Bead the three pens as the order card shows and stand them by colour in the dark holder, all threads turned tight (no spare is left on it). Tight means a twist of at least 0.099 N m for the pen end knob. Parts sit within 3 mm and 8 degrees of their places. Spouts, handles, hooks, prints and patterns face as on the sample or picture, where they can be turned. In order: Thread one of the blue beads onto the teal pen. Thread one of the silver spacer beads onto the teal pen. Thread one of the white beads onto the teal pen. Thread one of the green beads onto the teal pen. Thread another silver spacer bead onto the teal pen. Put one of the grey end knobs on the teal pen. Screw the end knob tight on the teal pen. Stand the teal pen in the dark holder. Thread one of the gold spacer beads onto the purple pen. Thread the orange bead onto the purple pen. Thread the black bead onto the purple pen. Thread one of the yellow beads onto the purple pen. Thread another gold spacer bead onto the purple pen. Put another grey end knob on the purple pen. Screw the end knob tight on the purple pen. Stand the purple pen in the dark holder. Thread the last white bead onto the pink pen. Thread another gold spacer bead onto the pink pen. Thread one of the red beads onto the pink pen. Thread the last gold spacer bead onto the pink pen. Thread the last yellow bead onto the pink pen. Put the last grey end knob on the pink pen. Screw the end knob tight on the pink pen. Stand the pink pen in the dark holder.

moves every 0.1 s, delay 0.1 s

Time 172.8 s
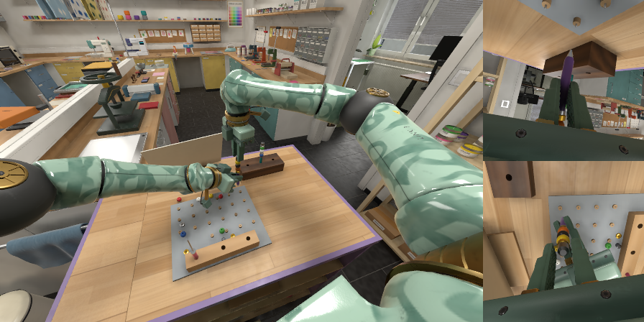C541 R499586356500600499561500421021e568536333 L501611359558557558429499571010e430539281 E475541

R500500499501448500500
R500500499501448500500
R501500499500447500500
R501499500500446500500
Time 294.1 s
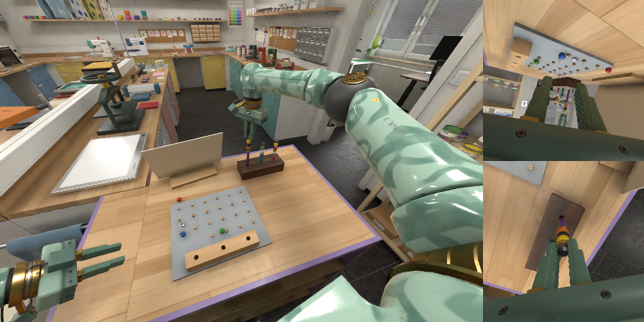C541 R510588390496600500418497557013e557529333 L426612292563557553436500577030e370544204 E475541

hold
R500505500499500500500
R500510500499500499500
R500512500
R500513499
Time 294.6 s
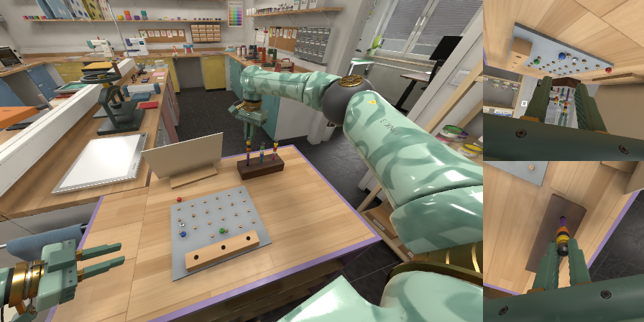C541 R510590390497600499418498557013e556530333 L426612292563557553436500577030e370544204 E475541

R501516499
R501518500
R500515500
R500511499
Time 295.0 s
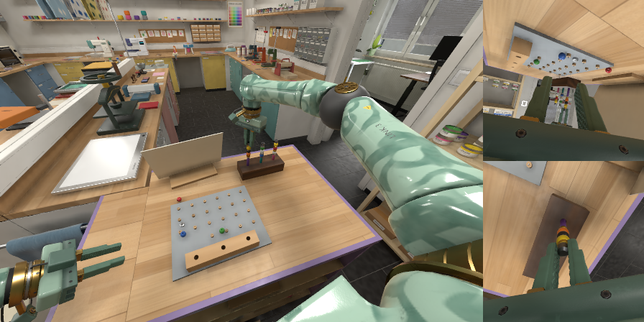C541 R510597390497600499418498557013e556534334 L426612292563557553436500577030e370544204 E475541

R500505499
hold
hold
hold
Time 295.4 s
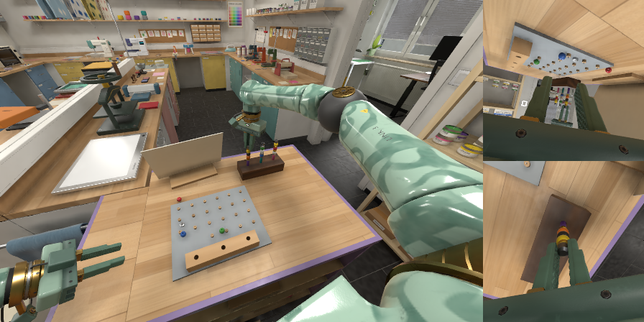C541 R510600390497600499418498557013e556535334 L426612292563557553436500577030e370544204 E475541

R501501500500500500517
hold
hold
R500499500
R500495499
